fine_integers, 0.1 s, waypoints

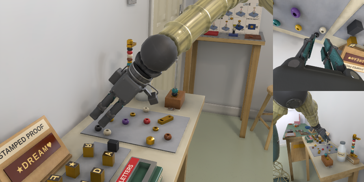R 716 -67 60, 61 11 -78, -17 98 1, 29. Camera 327 518 399, 41 -83 -36, -89 -45 2
71567,-6657,6008,-2137,24586,844,2884

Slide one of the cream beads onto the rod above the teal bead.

71535,-6645,5747,-2135,24487,973,2885
